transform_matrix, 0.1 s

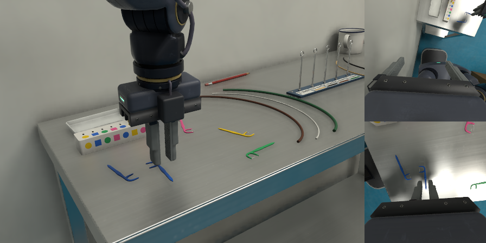R 564 -121 836, 2 10 -100, 98 -22 0, 16. L 288 194 1176, 17 0 -99, 0 -100 0, 110. Camera 289 -514 1089, 58 72 -39, 76 -65 -6
right matrix: 0.218 0.976 0.020 0.564 0.971 -0.219 0.097 -0.121 0.099 -0.002 -0.995 0.836; gripper: 0.016
left matrix: 0.985 -0.001 0.171 0.288 -0.001 -1.000 0.002 0.194 0.171 -0.002 -0.985 1.176; gripper: 0.110

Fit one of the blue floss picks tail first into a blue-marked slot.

right matrix: 0.213 0.976 -0.052 0.566 0.949 -0.219 -0.225 -0.117 -0.231 -0.001 -0.973 0.835
left matrix: 0.985 -0.001 0.171 0.289 -0.001 -1.000 0.001 0.194 0.171 -0.001 -0.985 1.176
